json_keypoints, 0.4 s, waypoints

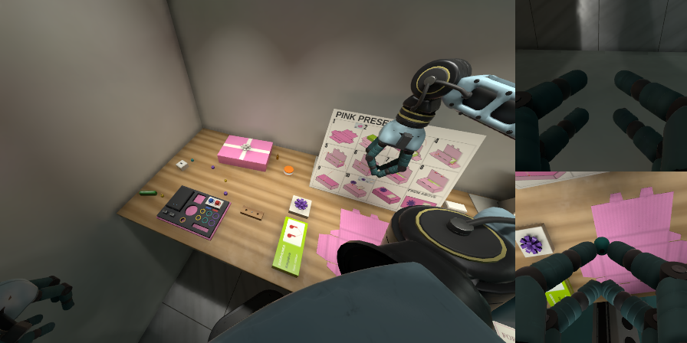R 238 -477 220, -8 12 -99, -86 -52 1, 7, tips 19 -11 131, 19 12 131, -19 6 130, -19 -6 130. L 337 329 109, 0 0 -100, -65 76 0, 20, tips 19 18 130, 19 -19 131, -19 -19 131, -19 19 131. Base. Head -29 49. Camera 119 -38 566, 58 -32 -75, -48 -88 0
{"right": {"points": [248.0, -491.0, 338.5, 249.5, -470.1, 219.6, 226.4, -484.1, 219.9], "thumb": [18.5, -10.7, 131.1], "index": [18.6, 12.4, 131.2], "middle": [-18.6, 6.0, 130.0], "ring": [-18.6, -6.3, 130.0]}, "left": {"points": [337.7, 329.2, 228.7, 324.0, 344.7, 108.8, 350.4, 314.2, 108.6], "thumb": [18.6, 18.0, 130.5], "index": [18.6, -18.6, 130.6], "middle": [-18.6, -18.6, 131.0], "ring": [-18.6, 18.7, 130.9]}, "base": [0.0, 0.0, 0.000], "head": [-0.500, 0.850]}

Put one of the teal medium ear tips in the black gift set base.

{"right": {"points": [331.9, -350.8, 338.7, 329.9, -330.6, 220.0, 313.3, -341.9, 220.1], "thumb": [18.5, -5.7, 129.2], "index": [18.6, 3.4, 128.0], "middle": [-18.6, 0.3, 127.4], "ring": [-18.6, -0.3, 127.3]}, "left": {"points": [338.1, 329.2, 228.6, 324.4, 344.7, 108.6, 350.9, 314.1, 108.5], "index": [18.6, -19.6, 130.6]}, "base": [0.0, 0.2, 0.000]}
